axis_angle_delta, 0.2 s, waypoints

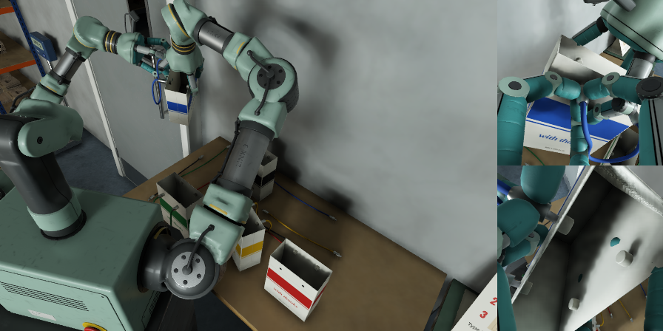R 572 -12 1342, 42 19 -89, 18 -97 -13, 68, tips 0 -44 147, 28 29 145, -32 26 145. L 586 30 1392, 8 -97 -21, -81 -19 55, 7, tips 0 13 131, 9 -3 131, -9 -7 132. Base. Camera -229 -338 1801, 73 11 -68, 20 -98 6

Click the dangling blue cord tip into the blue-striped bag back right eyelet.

right position: -0.3 0.6 0.2; rotation: 0.00 0.08 -1.00 0.8; gripper: 5.3; thumb: 0.0 0.8 -0.1; index: -0.2 -1.4 -0.1; middle: 0.9 -1.2 -0.2
left position: -0.3 0.2 -0.1; rotation: 0.28 0.31 -0.91 0.4; gripper: 0.7; thumb: 0.0 -1.8 -1.3; index: -2.3 1.1 -2.1; middle: 2.3 1.5 -2.3
base: 0.0 0.0 0.0
